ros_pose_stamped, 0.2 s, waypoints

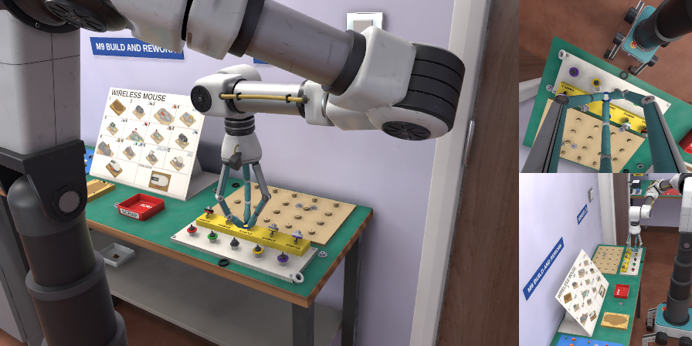R 344 -124 87, 0 -1 -100, 0 100 -1, 11, tips 0 -10 200, 11 7 200, -10 7 199. Camera -267 -622 545, 73 55 -40, 58 -81 -5
pose: {position: {x: 0.3435, y: -0.1238, z: 0.0870}, orientation: {x: 0.001, y: -1.000, z: 0.003, w: 0.001}}
gripper: {position: 0.0106}
thumb: {thumb_x: 0.0000, thumb_y: -0.0096, thumb_z: 0.1995}
index: {index_x: 0.0109, index_y: 0.0071, index_z: 0.1996}
middle: {middle_x: -0.0102, middle_y: 0.0070, middle_z: 0.1993}

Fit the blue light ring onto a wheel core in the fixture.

pose: {position: {x: 0.3351, y: -0.0937, z: 0.0777}, orientation: {x: 0.001, y: -1.000, z: 0.001, w: 0.001}}
gripper: {position: 0.0000}
thumb: {thumb_x: 0.0000, thumb_y: 0.0028, thumb_z: 0.1954}
index: {index_x: -0.0041, index_y: -0.0023, index_z: 0.1934}
middle: {middle_x: 0.0027, middle_y: -0.0016, middle_z: 0.1934}
